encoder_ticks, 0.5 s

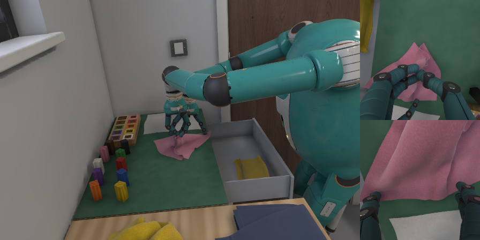R joints 65 34 -55 84 60 -88 46, 524 -106 826, 13 2 -99, 98 17 13, 126, tips 0 -81 143, 12 74 147, -12 74 147. L joints 87 30 -72 70 -97 87 85, 534 46 898, 1 0 -100, 89 46 1, 0, tips 0 2 144, 12 -10 144, -12 -10 146. Torso joints 482. Base. Camera 307 1049 1415, 19 -89 -41, -98 -16 -10
2793,2438,1417,3000,2726,1049,2568,126,0,-81,143,12,74,147,-12,74,147,3038,2387,1233,2850,944,3033,3014,0,0,2,144,12,-10,144,-12,-10,146,482,0,0,2048

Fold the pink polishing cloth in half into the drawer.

2806,2433,1423,2981,2745,1031,2557,126,0,-76,145,12,74,147,-12,74,147,3036,2386,1233,2848,944,3032,3013,0,0,-12,137,12,-3,142,-12,2,141,483,0,0,2048
